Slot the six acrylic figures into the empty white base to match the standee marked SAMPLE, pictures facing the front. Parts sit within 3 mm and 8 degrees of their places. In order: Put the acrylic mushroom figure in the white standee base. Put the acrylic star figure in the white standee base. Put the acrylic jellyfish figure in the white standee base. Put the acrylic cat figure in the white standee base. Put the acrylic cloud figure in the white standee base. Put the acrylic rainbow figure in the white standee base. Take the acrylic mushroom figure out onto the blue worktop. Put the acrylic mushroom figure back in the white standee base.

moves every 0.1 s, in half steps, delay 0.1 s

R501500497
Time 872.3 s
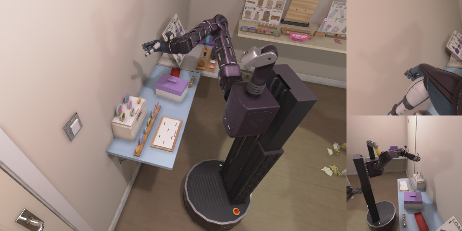C548 R468639481410536476478510597081t513490603i518589604m503590605r489590602l476588586e559621515

R501496497
R499486498e501488502
R499470498e501472502
R501458497e501460502
R501448496e503454501
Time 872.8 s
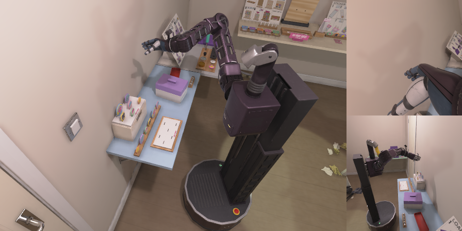C548 R468636481410536476478510597081t513490603i518589604m503590605r489590602l476588586e559618515

R501444496e502454499
R501448497e503456501
R501450497e503456501
R499454498e501458502
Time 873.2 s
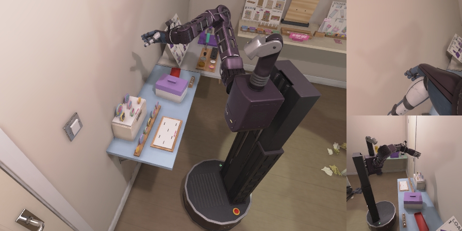C548 R468625481410536476478511597081t513490603i518589604m503590605r489590602l476588586e559608515

R499456498e501460502
R499458498e501460502
R501458497e501460502
R501458496e499460503
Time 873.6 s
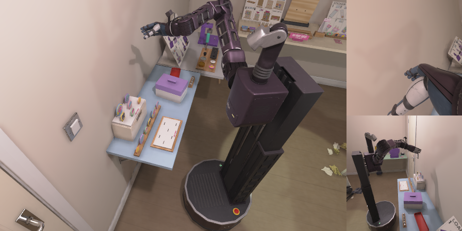C548 R468616481410536476478511597081t513490603i518589604m503590605r489590602l476588586e559599515

R501458496e499460503
R501456497e501458502
R501462497e499460504
R501472497e497468505
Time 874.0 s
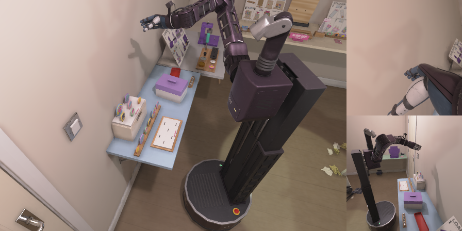C548 R468607481410536476478510597081t513490603i518589604m503590605r489590602l476588586e559590515

hold
hold
hold
hold
